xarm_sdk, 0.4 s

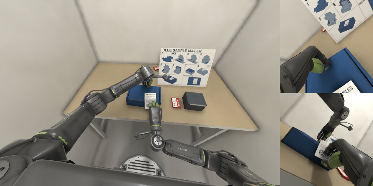R 436 -25 57, 78 7 -62, 62 5 79, 20, tips 15 28 125, 21 63 125, 4 63 125, -12 63 122, -28 65 109. L 601 0 91, 0 0 -100, -100 4 0, 0, tips 12 -42 123, 21 -46 124, 4 -49 124, -13 -51 122, -28 -53 109. Base. Head 7 49. Camera 98 8 584, 66 8 -75, 12 -99 0
right.set_servo_cartesian([436.5, -25.0, 57.1, 128.1, -0.3, 94.8])
right.set_gripper_position(177)
right.move_thumb(14.5, 28.0, 124.9)
right.move_index(20.7, 62.7, 125.0)
right.move_middle(3.8, 63.3, 125.2)
right.move_ring(-12.4, 62.8, 121.5)
right.move_little(-27.7, 64.9, 108.8)
left.set_servo_cartesian([601.1, -0.1, 90.8, -179.9, -0.2, -92.4])
left.set_gripper_position(0)
left.move_thumb(12.5, -41.9, 123.1)
left.move_index(21.1, -46.3, 124.2)
left.move_middle(4.2, -48.9, 124.4)
left.move_ring(-12.5, -50.7, 121.8)
left.move_little(-27.7, -53.1, 109.5)
base.move(0.0, 0.0, 0.0)
head.move(6.7, 48.7)

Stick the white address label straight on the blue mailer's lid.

right.set_servo_cartesian([453.9, -27.4, 43.6, 130.1, -0.2, 94.5])
right.set_gripper_position(141)
right.move_thumb(14.6, 30.9, 124.4)
right.move_index(20.7, 62.5, 125.0)
right.move_middle(4.0, 62.8, 125.2)
right.move_ring(-12.4, 62.9, 121.6)
right.move_little(-27.6, 64.9, 108.8)
left.set_servo_cartesian([600.5, 0.9, 85.7, -180.3, 0.0, -92.4])
left.move_thumb(17.1, -58.7, 116.3)
left.move_index(20.3, -40.9, 121.4)
left.move_middle(4.5, -45.7, 123.2)
left.move_ring(-12.6, -50.6, 121.8)
left.move_little(-27.7, -53.0, 109.5)
base.move(0.1, -0.2, 0.0)
